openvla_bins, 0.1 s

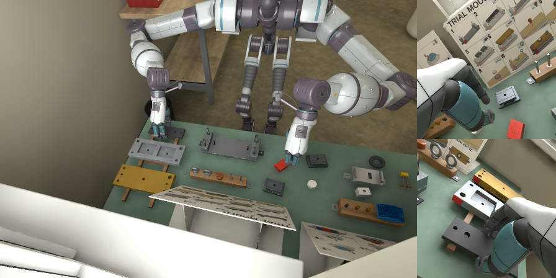R -203 -45 1148, 11 58 81, -26 80 -54, 46, tips 22 26 153, 34 92 155, 9 92 154. L 296 67 874, 11 56 82, 25 -81 52, 5, tips 22 -40 153, 24 -76 155, 8 -54 93. Base. Camera 925, -11 -56 -82

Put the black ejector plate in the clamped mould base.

130 124 120 128 128 128 68 128 128 128 128 128 128 128 128 128 128 128 128 128 128 128 11 128 128 128 128 128 128 128 128 128 128 128 128
